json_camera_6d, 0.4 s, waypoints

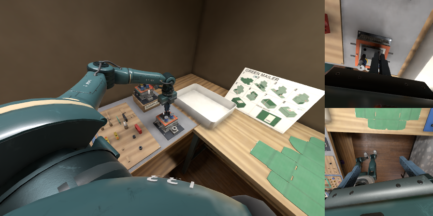R 453 71 53, 0 74 67, 79 41 -46, 110. L 30 7 699, 0 74 68, 80 -40 44, 5. Base. Head 38 42. Camera 581, 0 -74 -67
{"right": {"position": [0.453, 0.071, 0.053], "rotation": [0.618, -0.527, 0.584, 0.786, 0.414, -0.459], "gripper": 0.110}, "left": {"position": [0.030, 0.007, 0.699], "rotation": [-0.599, -0.541, 0.590, 0.800, -0.404, 0.443], "gripper": 0.005}, "base": [0.000, 0.000, 0.000], "head": [0.664, 0.734]}

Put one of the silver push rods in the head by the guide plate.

{"right": {"position": [0.453, 0.071, 0.053], "rotation": [0.618, -0.527, 0.584, 0.787, 0.414, -0.459], "gripper": 0.110}, "left": {"position": [0.030, 0.015, 0.706], "rotation": [-0.599, -0.541, 0.590, 0.801, -0.404, 0.442], "gripper": 0.000}, "base": [0.000, 0.000, 0.000], "head": [0.662, 0.733]}
